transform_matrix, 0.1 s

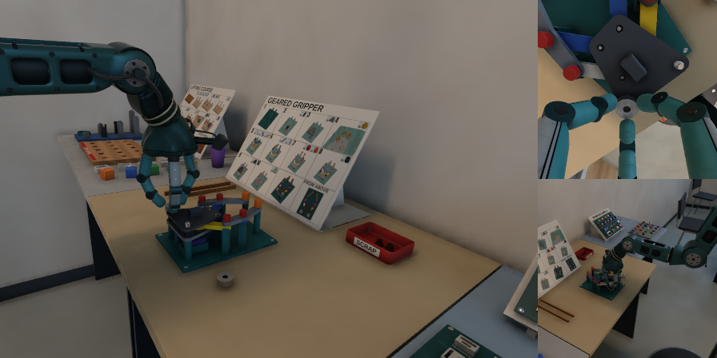R 484 97 87, 1 1 -100, -92 -39 -1, 25, tips 0 -22 153, 18 10 152, -17 10 151. Base. Camera 333 -452 318, 53 79 -31, 84 -53 7
matrix: 0.386 -0.923 0.006 0.484 -0.923 -0.386 0.005 0.097 -0.003 -0.008 -1.000 0.087; gripper: 0.025; thumb: 0.000 -0.022 0.153; index: 0.018 0.010 0.152; middle: -0.017 0.010 0.151
base: 0.000 0.000 0.000

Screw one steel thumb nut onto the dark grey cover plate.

matrix: 0.660 -0.751 0.004 0.484 -0.751 -0.660 0.002 0.097 0.001 -0.005 -1.000 0.089; gripper: 0.028; thumb: 0.000 -0.023 0.152; index: 0.018 0.011 0.151; middle: -0.019 0.011 0.151
